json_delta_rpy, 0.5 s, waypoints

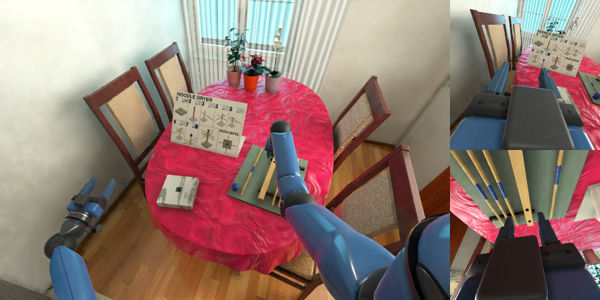R 701 -416 142, 24 -19 -95, 62 78 0, 49. L 656 298 237, 93 -36 0, -36 -93 0, 62. Base. Head -14 45. Camera 110 -20 850, 69 -18 -70, -25 -97 0

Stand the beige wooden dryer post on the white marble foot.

{"right": {"position": {"x": 3.0, "y": -0.4, "z": -69.7}, "rotation": {"roll": 0.0, "pitch": 0.1, "yaw": 0.0}}, "left": {"position": {"x": 0.0, "y": -0.1, "z": -61.2}}, "base": {"forward": 0.1, "left": 0.1, "turn_left": 0.0}}
